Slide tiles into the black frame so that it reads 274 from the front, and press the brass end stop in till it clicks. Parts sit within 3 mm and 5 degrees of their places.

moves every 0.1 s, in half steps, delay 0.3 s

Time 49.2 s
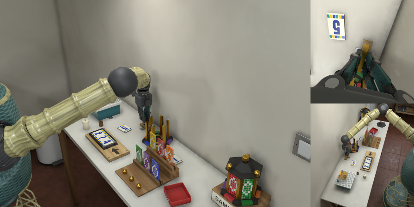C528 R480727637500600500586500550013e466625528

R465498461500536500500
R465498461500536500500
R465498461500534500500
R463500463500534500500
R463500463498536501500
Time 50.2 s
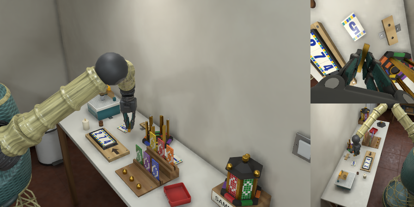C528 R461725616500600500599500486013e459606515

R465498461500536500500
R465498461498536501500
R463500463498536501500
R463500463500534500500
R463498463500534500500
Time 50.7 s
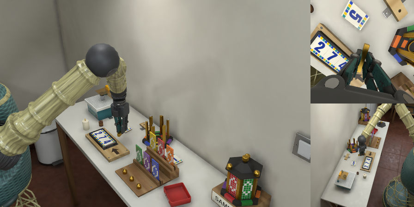C528 R451726605500600500589500454013e453596510

R465500461500536500500
R467508465498532501500
R471518469498528501500e474476513
R478522479500522500500
R486520485500514500500
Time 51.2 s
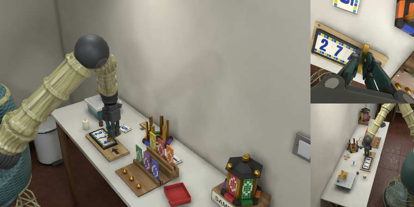C528 R441726595500600500568500427013e445587508

R492514493
R499508498
R501502502500500500500
R500500500
hold
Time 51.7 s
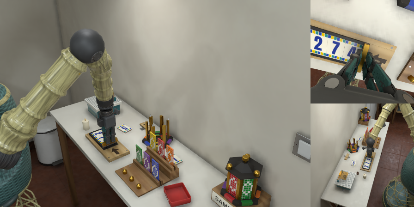C528 R437731591500600500557500418013e441583511

hold
hold
R497504500
R496510501
R496512501500502500500
R497512500
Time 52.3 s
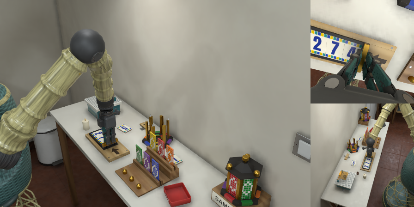C528 R437731591500600500557500418013e441584512

R499512498
R498514501
R498518501
R498516501
hold
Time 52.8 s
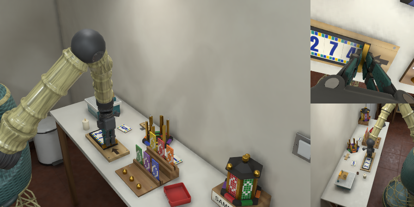C528 R437734590500600500557500418013e441584514

hold
R498510501
R498506501
R498500501
R497496502
hold
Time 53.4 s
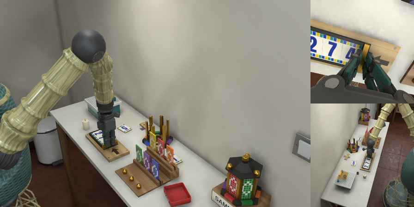C528 R437735590500600500557500417013e442585515

hold
hold
R498498501500500500500
hold
hold
hold
R500498500
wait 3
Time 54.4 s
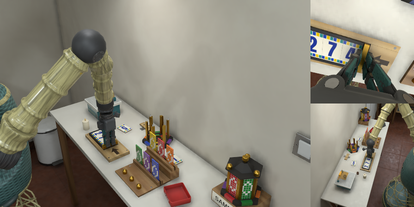C528 R437735590500600500556500417013e441584515

R498498501500500500516
hold
R497498502
hold
R498496501500500500510
R500486500
R500470500500500500540
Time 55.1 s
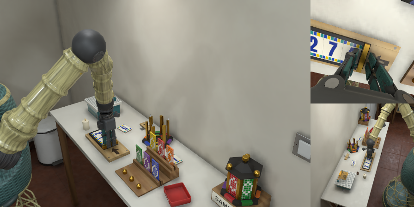C528 R436735591500600500557500417030e442585514

R500446500
R500424500
R500416500
R498422501
R498444501
